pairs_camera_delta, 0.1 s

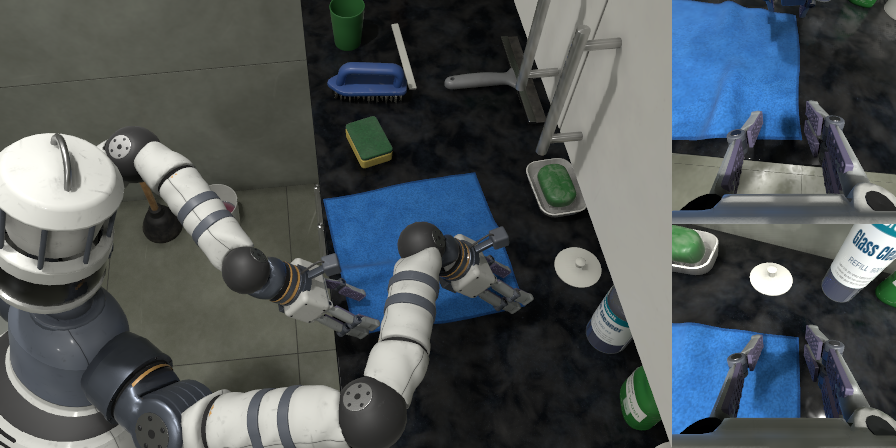R 288 103 1152, 71 31 63, 24 74 -63, 54. L 38 141 1136, 73 33 60, 18 75 -63, 54. Camera 1972, -3 -54 -84

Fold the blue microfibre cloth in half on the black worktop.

R: position x=+0 y=+1 z=+2 rotation rx=+0.7 ry=-0.2 rz=+0.1 grip=-1 | L: position x=+3 y=+1 z=+1 rotation rx=-0.2 ry=+0.1 rz=-0.7
